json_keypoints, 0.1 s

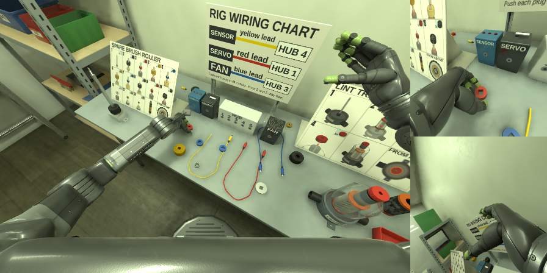R 411 -299 438, 46 89 0, 82 -42 39, 96, tips 15 -12 123, 21 106 124, 4 106 125, -13 107 122, -28 104 102. L 554 82 15, 14 -47 -87, -96 -29 0, 23, tips 16 -20 124, 15 -73 126, 6 -44 74, -10 -41 66, -21 -39 60. Base. Head 0 54. Camera 64 -1 621, 58 0 -81, 0 -100 0
{"right": {"points": [356.0, -405.4, 437.7, 363.6, -274.3, 414.8, 458.5, -323.2, 460.2], "thumb": [15.0, -12.0, 123.1], "index": [21.1, 105.6, 124.2], "middle": [4.0, 106.2, 125.3], "ring": [-12.5, 106.7, 121.6], "little": [-28.1, 104.4, 102.2]}, "left": {"points": [537.4, 138.1, 119.6, 533.4, 75.6, 15.0, 575.0, 88.3, 14.8], "thumb": [15.5, -19.7, 124.5], "index": [15.4, -72.8, 125.7], "middle": [6.3, -43.6, 73.9], "ring": [-9.7, -40.5, 65.7], "little": [-21.2, -39.2, 59.5]}, "base": [0.0, 0.0, 0.000], "head": [0.001, 0.949]}

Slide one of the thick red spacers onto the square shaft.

{"right": {"points": [356.2, -405.6, 437.8, 363.7, -274.5, 414.7, 458.6, -323.3, 460.1]}, "left": {"points": [538.2, 137.5, 121.5, 536.9, 75.8, 16.9, 573.1, 86.9, 16.7], "thumb": [15.5, -23.7, 124.5], "index": [15.4, -66.8, 125.7], "middle": [6.3, -43.7, 73.6], "little": [-21.0, -39.2, 59.4]}, "head": [-0.002, 0.947]}
